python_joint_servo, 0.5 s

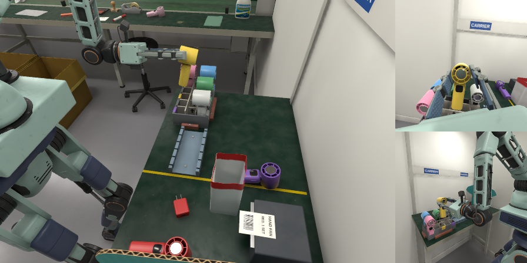R joints -68 51 11 129 -111 97 -25, 374 365 1027, 99 11 -1, 10 -93 35, 50. Torso joints 398. Base. Camera 555 -301 1362, -14 70 -71, 98 18 -1
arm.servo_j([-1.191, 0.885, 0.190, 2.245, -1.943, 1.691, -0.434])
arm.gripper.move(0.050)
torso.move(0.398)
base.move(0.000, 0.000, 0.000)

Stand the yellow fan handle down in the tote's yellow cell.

arm.servo_j([-1.421, 1.156, 0.000, 2.055, -1.800, 1.770, -0.308])
arm.gripper.move(0.040)
